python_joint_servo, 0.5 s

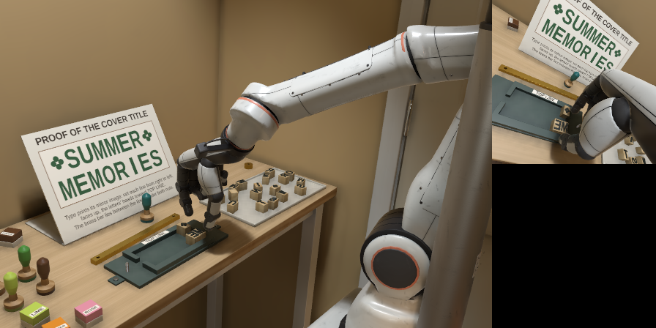R joints -12 -23 141 -34 32 31, 475 65 71, 3 1 -100, 99 -13 3, 27, tips 22 33 177, 21 101 178, 9 61 104, -14 57 93, -31 55 84. Torso joints 372. Base. Camera -209 731 571, 60 -71 -37, -75 -66 5
arm.servo_j([-0.215, -0.407, 2.455, -0.598, 0.567, 0.543])
arm.gripper.move(0.027)
arm.move_thumb(0.022, 0.033, 0.177)
arm.move_index(0.021, 0.101, 0.178)
arm.move_middle(0.009, 0.061, 0.104)
arm.move_ring(-0.014, 0.057, 0.093)
arm.move_little(-0.031, 0.055, 0.084)
torso.move(0.372)
base.move(0.000, 0.000, 0.000)

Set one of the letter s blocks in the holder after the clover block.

arm.servo_j([-0.296, -0.282, 2.361, -1.084, 1.071, 1.307])
arm.gripper.move(0.028)
arm.move_thumb(0.022, 0.032, 0.177)
arm.move_middle(0.009, 0.062, 0.105)
arm.move_ring(-0.014, 0.057, 0.094)
arm.move_little(-0.030, 0.055, 0.083)
